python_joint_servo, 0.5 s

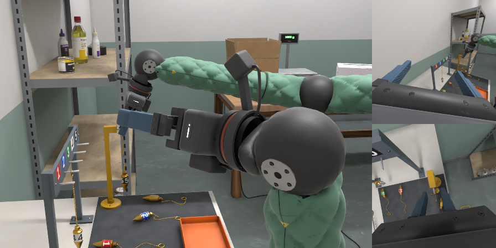R joints 79 11 -63 53 -114 79 -2, 1097 -5 250, 32 24 -92, 61 -79 1, 32. L joints 34 4 34 137 42 -96 142, 661 434 452, 97 -24 -7, -25 -92 -31, 110. Torso joints 691. Camera 370 860 609, 48 -82 -29, -86 -51 0
right.servo_j([1.383, 0.198, -1.092, 0.920, -1.995, 1.372, -0.026])
right.gripper.move(0.032)
left.servo_j([0.593, 0.068, 0.601, 2.399, 0.734, -1.675, 2.482])
left.gripper.move(0.110)
torso.move(0.691)

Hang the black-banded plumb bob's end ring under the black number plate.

right.servo_j([1.383, 0.197, -1.090, 0.918, -1.992, 1.369, -0.028])
right.gripper.move(0.003)
